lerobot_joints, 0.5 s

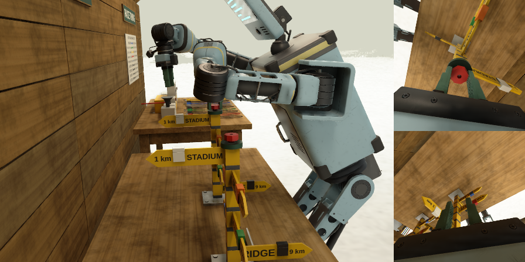R joints 138 27 -88 78 112 -105 -103, 533 -144 458, -8 5 -100, -38 -92 -2, 28. L joints 122 12 -72 112 102 -106 -156, 359 2 381, 0 0 -100, 98 21 0, 33. Torso joints 409. Base. Camera 461 1353 610, -2 -97 -23, -100 3 -4
{"right_j1.pos": 137.9, "right_j2.pos": 26.7, "right_j3.pos": -88.1, "right_j4.pos": 77.7, "right_j5.pos": 112.4, "right_j6.pos": -105.3, "right_j7.pos": -102.5, "right_grip.pos": 26, "left_j1.pos": 121.7, "left_j2.pos": 12.3, "left_j3.pos": -72.3, "left_j4.pos": 111.7, "left_j5.pos": 102.3, "left_j6.pos": -105.7, "left_j7.pos": -156.0, "left_grip.pos": 30, "t1.pos": 409.5, "forward.pos": 0.0, "left.pos": 0.0, "turn_left.pos": 0.0}

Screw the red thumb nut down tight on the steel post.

{"right_j1.pos": 138.0, "right_j2.pos": 26.7, "right_j3.pos": -88.1, "right_j4.pos": 77.7, "right_j5.pos": 112.4, "right_j6.pos": -105.3, "right_j7.pos": -102.5, "right_grip.pos": 26, "left_j1.pos": 121.6, "left_j2.pos": 12.3, "left_j3.pos": -72.2, "left_j4.pos": 111.5, "left_j5.pos": 102.5, "left_j6.pos": -105.6, "left_j7.pos": -155.9, "left_grip.pos": 40, "t1.pos": 409.5, "forward.pos": 0.1, "left.pos": -0.1, "turn_left.pos": 0.0}
